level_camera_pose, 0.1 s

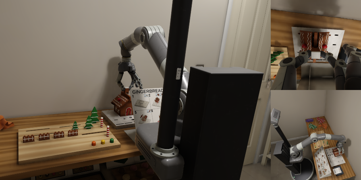R -30 392 1478, 6 100 2, 88 -7 47, 23, tips 0 -25 176, 30 96 176, 0 21 178, -30 95 176. Base. Camera 594, 2 26 96, 100 -7 0
R493598620506600502588493547023t500500500i500500500m500500500r500500500 B500500500

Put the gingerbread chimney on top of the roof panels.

R492599620506600502588493547008t500506498m500491497
